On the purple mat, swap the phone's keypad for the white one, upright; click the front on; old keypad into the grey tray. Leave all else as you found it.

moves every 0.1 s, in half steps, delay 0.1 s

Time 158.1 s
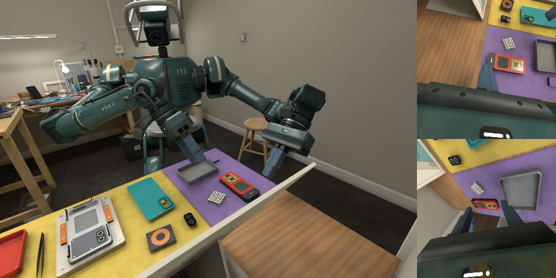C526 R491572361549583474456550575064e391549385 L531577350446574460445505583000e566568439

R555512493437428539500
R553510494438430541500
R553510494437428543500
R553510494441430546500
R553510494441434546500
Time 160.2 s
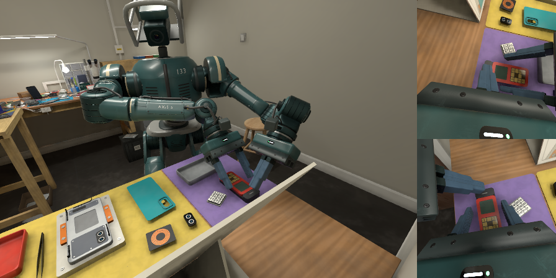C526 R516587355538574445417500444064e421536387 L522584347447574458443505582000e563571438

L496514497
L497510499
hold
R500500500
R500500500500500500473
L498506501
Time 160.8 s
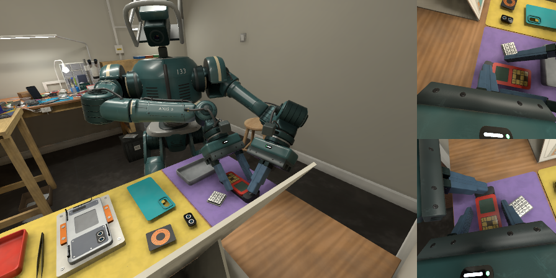C526 R516588355538574445417500444064e421537387 L522586346448574458442506582000e562573438

hold
hold
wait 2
L498510501
L498516501
L498524501
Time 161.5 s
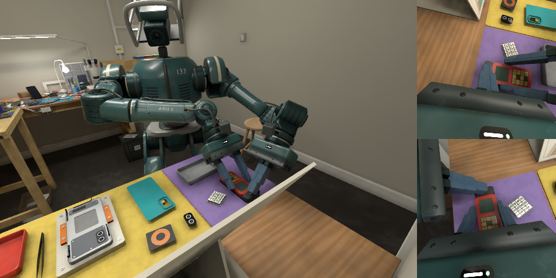C526 R516588355538574445417500444047e421537387 L522586346448574458442506582000e562573438

L498534501
L498538501
R500496500 L498542501
R501490502
R500488500
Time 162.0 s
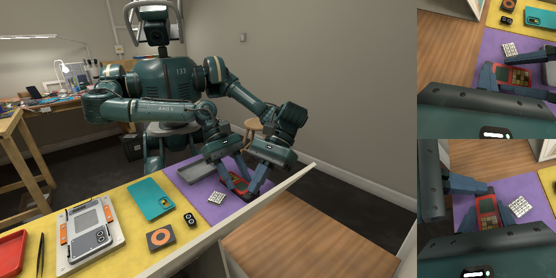C526 R516587355538574444417500444047e421537387 L522586346446572456442507581000e562573439

R499490498
R501494497
R501498497
hold
hold
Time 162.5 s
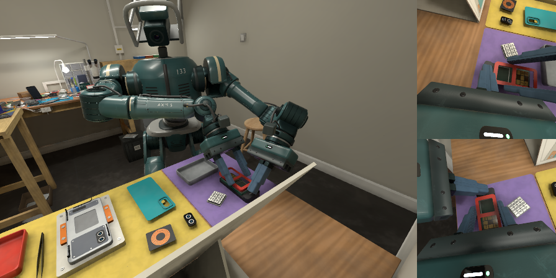C526 R516585356538574445417500444047e421535387 L522586346446572456442507581000e562573439

hold
hold
hold
R503504494
R502506492
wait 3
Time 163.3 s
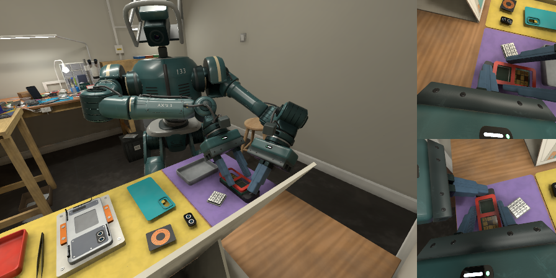C526 R516585355538574445417500444047e421536387 L522586346446572456442507581000e562573439

R496500497 L498534501
R491498496 L500526500
R476492490 L503512501e494502494
R460486481 L505498502505500497500
R441482464 L511488503
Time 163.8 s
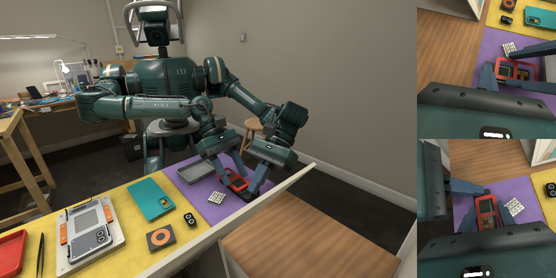C526 R512584354538574445417500444047e418535386 L522586346447573457443506582000e562573438

R428482453500498500500 L514482504
R420484446 L512482505
R418488442500496500500 L509486509500500500540
R418490442500496500500 L494488522503500501540
R417490440500496500500 L473492538504500500540
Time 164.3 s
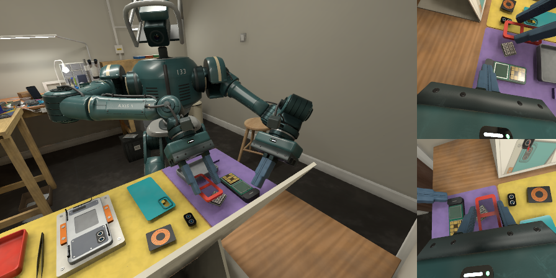C526 R493580341539574446419500442047e400533384 L525582348447574458442505581004e563572438

R418490442500496500500 L450498555506502499535
R418490442500496500500 L439502563507502501500
R415492441500496500500 L444502556507502501500
R418492442500496500500e443492513 L461502537
R418492442500496500500e446496514 L481502519503502501500
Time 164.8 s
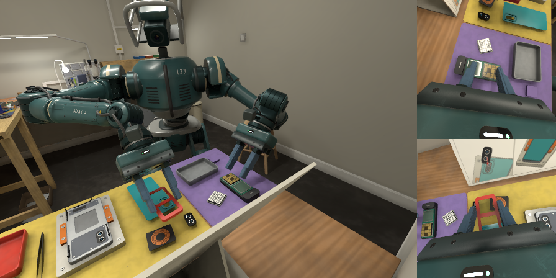C526 R471577327541574447421501439047e381533385 L512581362447576463443501582043e565574443

R426490447500496500500e457500512
R440492457501496502500
R460498472 L500502500
R481498485
R494500497
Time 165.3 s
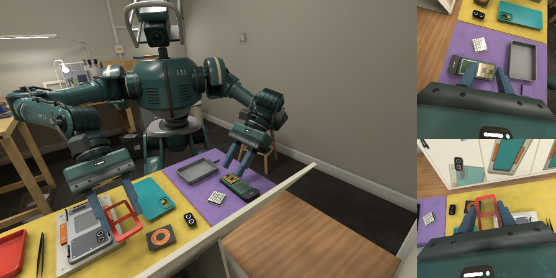C526 R455575316542575449423500436047e372533388 L511581363447576464444500583043e565575444

hold
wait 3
R499498503
hold
hold
hold
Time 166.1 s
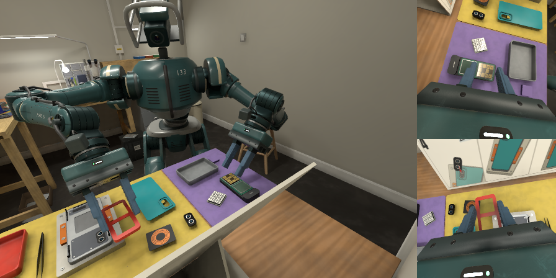C526 R455575316542575449423500437047e371533389 L511581363447576464444500583043e565575444

L497504499
L496510497
L495516498
L495520498
L496520497
L497518499502500499500
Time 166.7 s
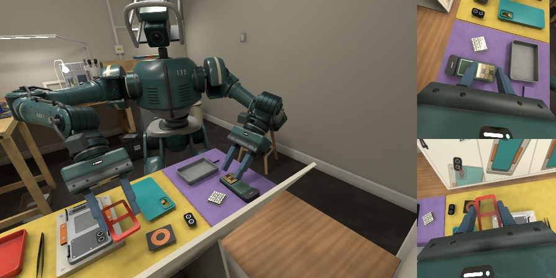C526 R455575316542575449423500437047e371533389 L510584363447576463444500583043e565576444

L499512498
L500508500
hold
hold
hold
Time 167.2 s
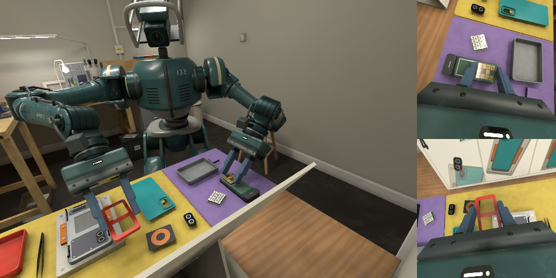C526 R455575316542575449423500437047e371533389 L509586363447577464444500583043e565577445

L500504500500500500484
hold
hold
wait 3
L500500500
L500492500
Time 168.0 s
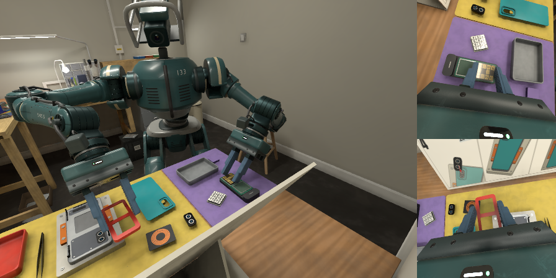C526 R455575316542575449423500437047e371533389 L510586363447576463444501583037e565577445

L496480502502496499500
L489470506500490500500
L474476512502478499500
L464486517502466499500e489510501
L452496521504456498500
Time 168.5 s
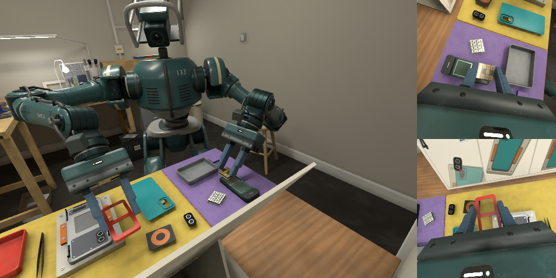C526 R455575316542575449423500437047e371533389 L506582364452577459435500576037e565576444

L450500525504452498500
L450504525504452498500
L448502526502452499500
L450502525502452499500
L453500526503452501500e455506459
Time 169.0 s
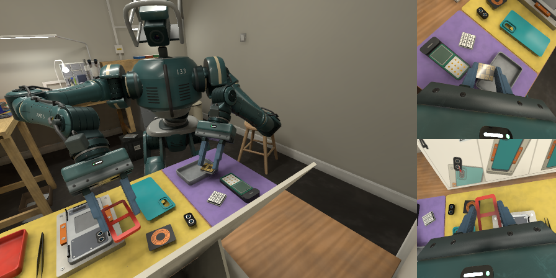C526 R455575316542575449423500437047e371532389 L493582371474579444409500542037e558580440

L464500522503462501500e470490462
L475500516502474499500e485480469
L488502507502488499500e495484482
hold
L500500500
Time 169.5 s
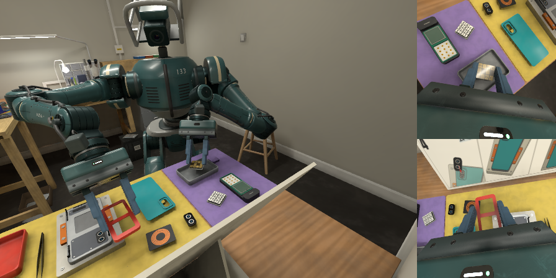C526 R455575316542575449423500437047e371532389 L486582375489580441402500518037e551578432

hold
L500500500
L500508500e504498503
L500516500500498500500e512494505
L502524499e518490508
L500528500e515496510
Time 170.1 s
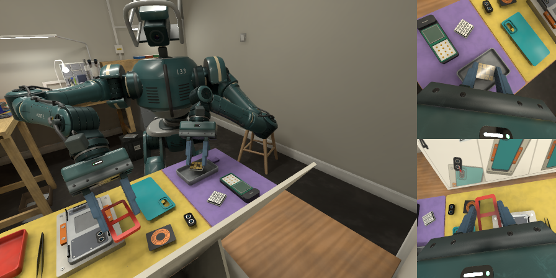C526 R455575316542575449423500437047e371532389 L486583375489580441402500518037e552577432

L500524500
L500514500
hold
L500506500500500500510
L500506500500500500507
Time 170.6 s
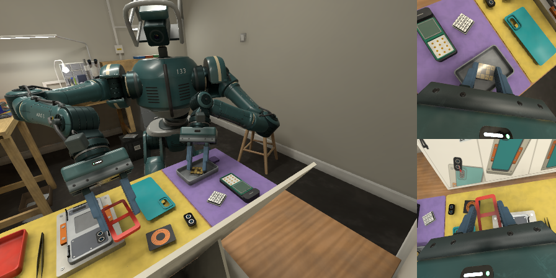C526 R455575317542575449423500437047e371532389 L486587375489580440402500518037e554577434

hold
L500500500
hold
hold
hold
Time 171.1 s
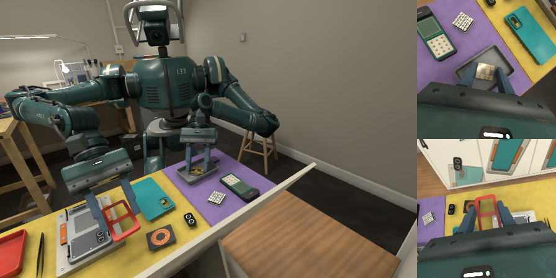C526 R455575316542575449423500437047e371532389 L487588375489580440402500518044e554577434

L500494500
L500488500
L501478497500498500500
L502472495500494500506e500474479
L509474484500480500500e502458470
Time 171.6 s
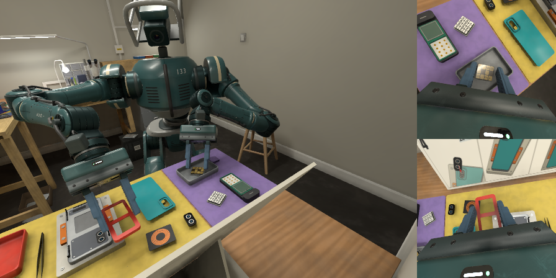C526 R455575316542575449423500437047e371532389 L487586375490579440402500517044e554576433

L516482471500466500500e498448462
L522492461500456500500e492446461
L524498457498448501500e485448460
L526500456497446499500e479452461
L524500457497446499500e473454463
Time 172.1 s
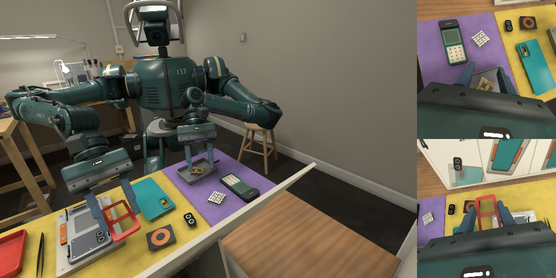C526 R455575316542575449423500437047e371532389 L491582366511579440402500481050e552564424

L524500457497446499500e468450463
L525500459497446499500e466446464
L525500459497444499500e463448466
L525500462497446499500e458452468
L523500462499446498500e455452472
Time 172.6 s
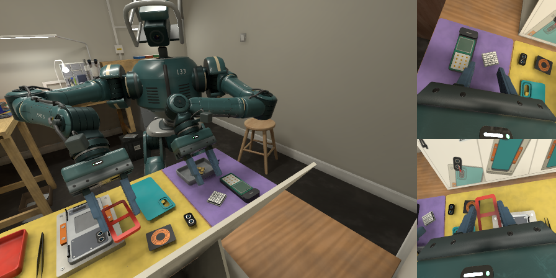C526 R455575316542575449423500437047e371532389 L497582356538578449420500440050e544551415

L522500465499450498500e452456474
L516500471499460498500e457462480
L510500481498472501500e470468487
L506498490498486501500
hold
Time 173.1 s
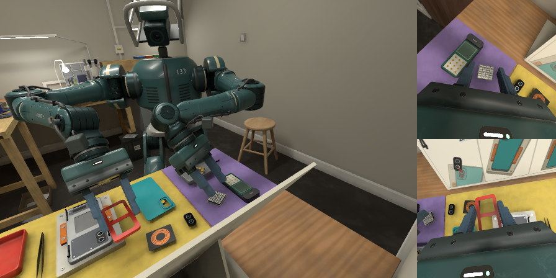C526 R455575316542575449423500437047e371532389 L502582348555577468449500414050e532540409

L500500500500500500500
hold
L498502501
L498508501
L499514498e500496500
L499520498e497496499
L499524498e497500499
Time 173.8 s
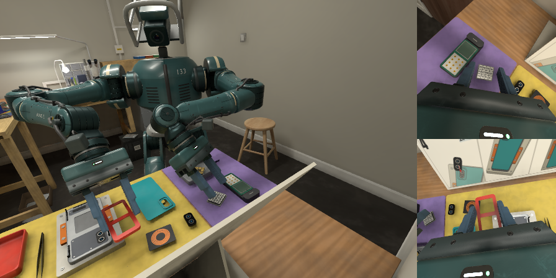C526 R455575316542575449423500437047e371532389 L502583347556577468451500413050e532540409

L499526498e497504499
L502526499
R500498500 L502516499
L500512500
hold
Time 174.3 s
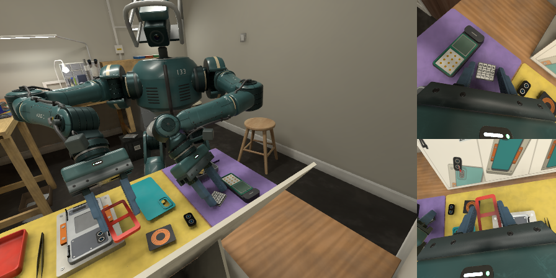C526 R455575316542575449423500437047e371532389 L502589347556577468451500413050e531541409

L500508500
hold
hold
L500500500
L500496500
L500494500
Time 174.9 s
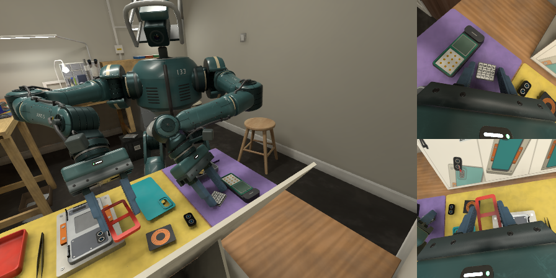C526 R455575316542575449423500437047e371532389 L502589347556576469451500413050e531541408

hold
hold
L500500500500500500478
hold
hold
hold
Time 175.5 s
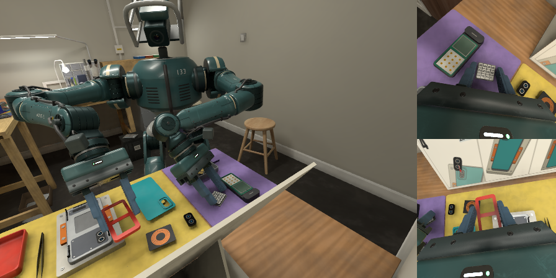C526 R455575316542575449423500437047e371532389 L502589347556577468451500413040e531540409

hold
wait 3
L500492500
L500482500500502500500
L503472501500510500500
L505470504500522500500
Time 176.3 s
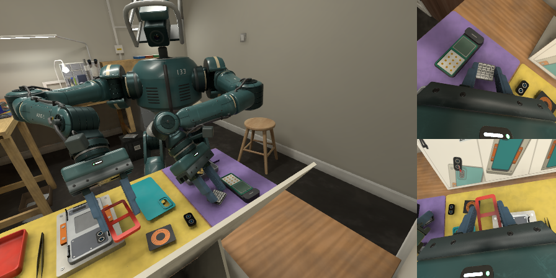C526 R455575316542575449423500437047e371532389 L502588347556577468451500413037e532539409

L506480506500538500500
L508492507500548500500
L508498507502552499500
L507498508500554500500
L508500510500554500500
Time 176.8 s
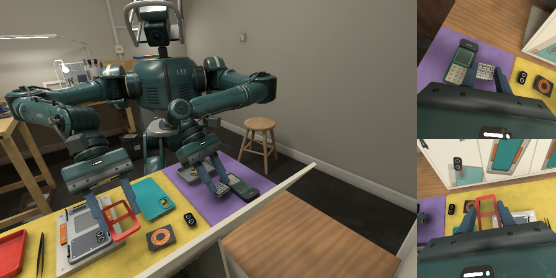C526 R455575316542575449423500437047e371532389 L504583349542577452425500434037e545536414

L508500511500554500500
L507500512500554500500
L506498511500554500500
L507500512500554500500e556496552
Re502496499 L505500513500552500500e550494550
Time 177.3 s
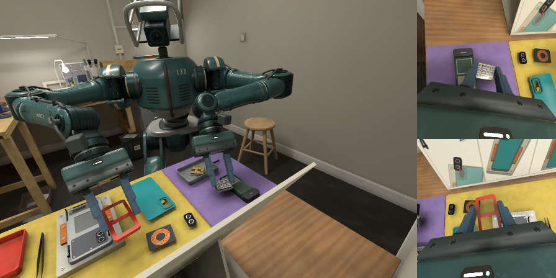C526 R455575316542575449423500437047e371532389 L505582351514577437402500478037e561536425

L504500516500554500500
L506500515502554499500
L506498515500554500500
L507500517500554500500
L508500519500554500500
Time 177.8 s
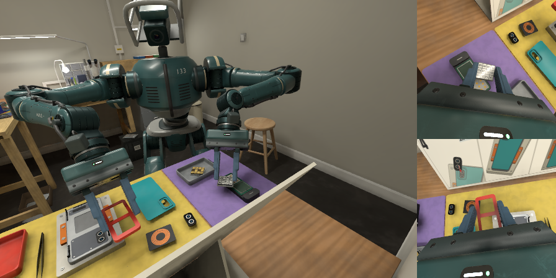C526 R455575316542575449423500437047e371532389 L507582355483577438403500526037e573535437

L508500519502554499500
L506500519501554497500
L506500519499554498500
L506502519498550501500
L507504517500544500500
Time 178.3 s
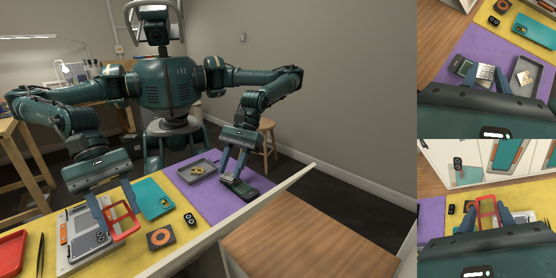C526 R455575316542575449423500437047e371532389 L508582360457577453426500567037e578536445

L504508511500530500500
L499508507500516500500
L500508504
hold
hold
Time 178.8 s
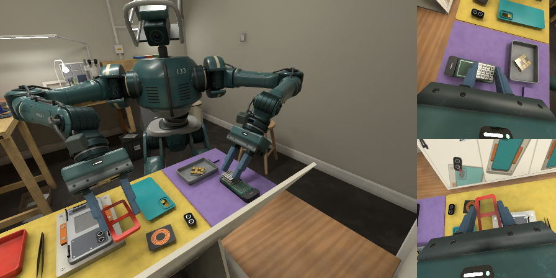C526 R455575316542575449423500437047e371532389 L509584363447576464444500583037e579539446

hold
L500502500
L500506500499502498500
L501510502
L503512501
L503512501
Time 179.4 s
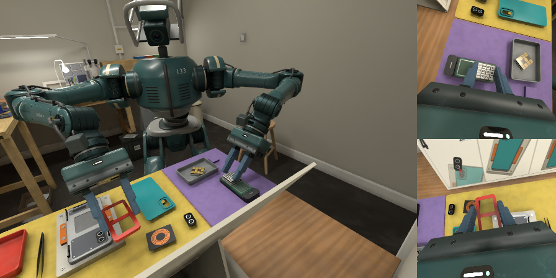C526 R455575316542575449423500437047e371532389 L510585363447577464444500583037e578539446

L500508500
L497506504
L496506505
L495506503
L493506499
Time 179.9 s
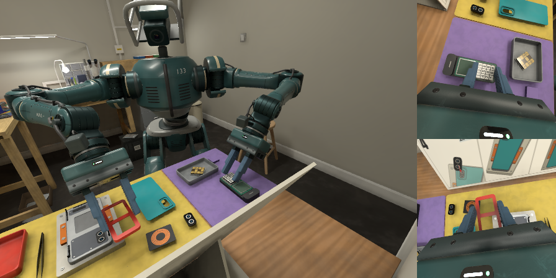C526 R455575317542575449423500437047e371532389 L510586363447577463444501583037e579540447

L494506497
L495504496
L498504496
hold
hold
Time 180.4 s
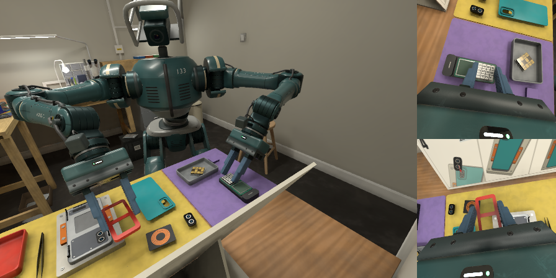C526 R455575317542575449423500437047e371532389 L509586363447577464444500583037e578540446

R514502508 L499504498500498500510
R529504520 L499504498500500500506
R553508535500502500500 L499502498500500500500
R571510546499504498500 L500500500
R582512553500504500500 L501494502
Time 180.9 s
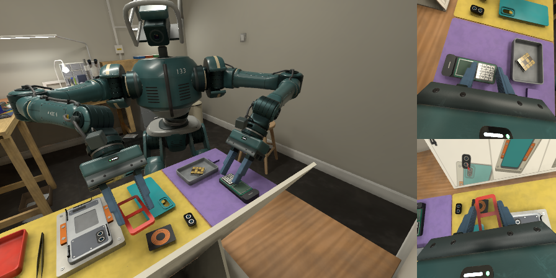C526 R463576321542574448422500437047e374532388 L509587362447577464444500583043e578540446

R584512557500504500500 L505484504e501488502
R584510557500504500500 L517468511e508482514
R584510557500504500500 L533458523502498499500
R585512559500504500500 L558456535502494499500
R584510557 L576460543501492497500
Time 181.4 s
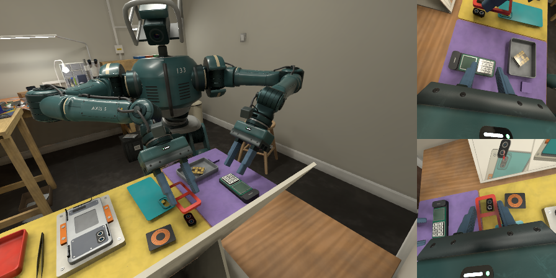C526 R485579335540575447420500440047e389532384 L514580366448577464443500582043e580537449

R585512556500504500500 L588466548501490497500
R582510553500504500500 L585472547504490498500
R579512553500504500500 L569480540504492498500
R571512550 L547486527502494499500
R559514541 L523492513
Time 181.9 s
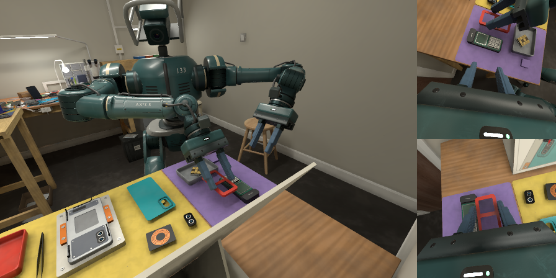C526 R506582349538575445418500443047e409533384 L534572376452579461437500577043e586535467

R543514529499502498500 L508498502
R528512519 L500500500
R518508513
hold
hold
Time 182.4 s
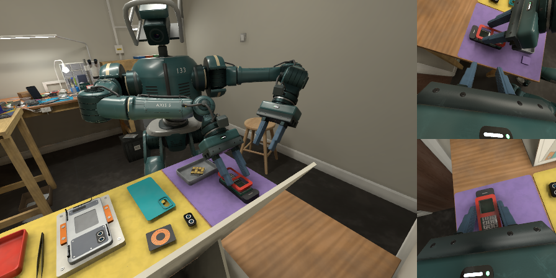C526 R515584355538574444417500444047e420535387 L536572377452579460436500577043e587535469

R500500500
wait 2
R500502500
R500506500501500502500
R501510497
R501512497
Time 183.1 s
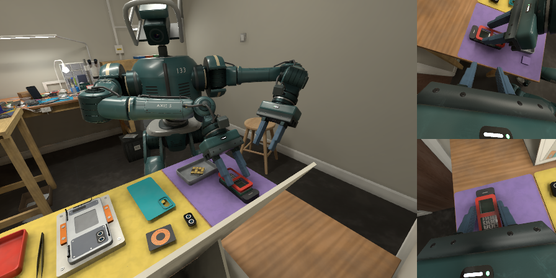C526 R515585355537574445417500444047e420535387 L536572377453579460436500577043e587535469

R501514497
R500512500
R500510500
R500508500
hold
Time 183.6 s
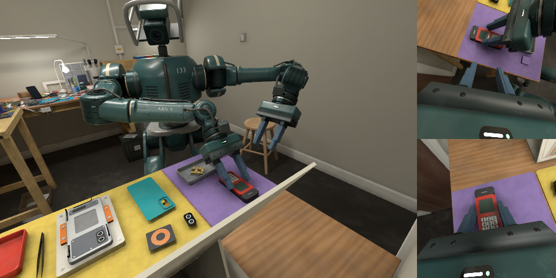C526 R516588355538574444417500444047e421537387 L536572378453579460436500577043e587535469

hold
R500510500
R500514500
R500522500
R500528500
R500532500
R500532500
R500526500
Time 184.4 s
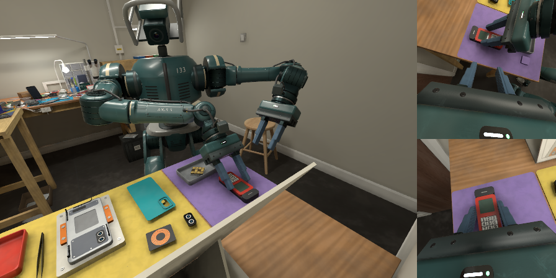C526 R516588355538573443417500444047e420538387 L535571378453579460436500577043e587535469

R500514500
R500504500
R500492500
R500488500
R500486500
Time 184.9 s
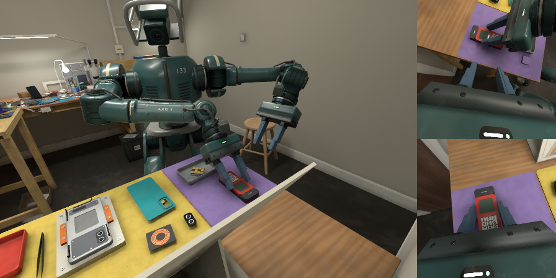C526 R516587355537575445417500444047e421537387 L536572377453579461436500577043e587535470

hold
hold
hold
R500502500
R500504500
R500508500
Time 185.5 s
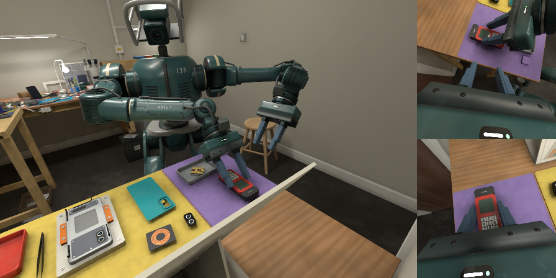C526 R516586355537575445417500444047e420536387 L536572377453579460436500577043e587535469

R500510500
R500510500
R500508500500502500517
hold
hold
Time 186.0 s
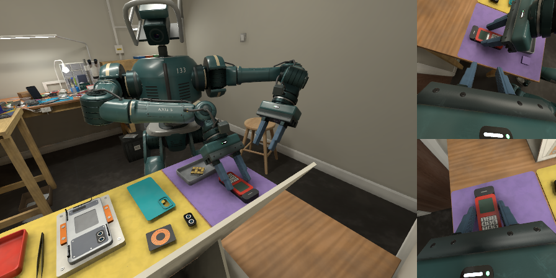C526 R516588355537574444417500444055e421537387 L536572377453579460436500577043e587535469

hold
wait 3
R500492500
R496482502500498500500
R485466506500496500500
R470454512503492501500
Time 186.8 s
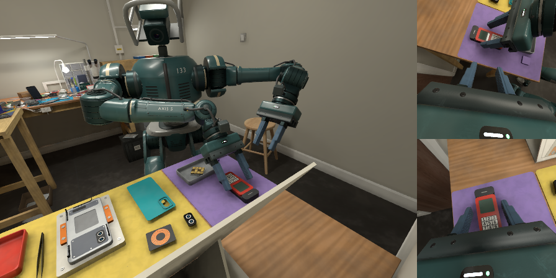C526 R515587355537575445417500444064e420537387 L536572377453579460436500577043e587535469

R453446519504488503500
R442442523504486503500
R437442526504484503500
R440446524505484504500
R451458520503488505500
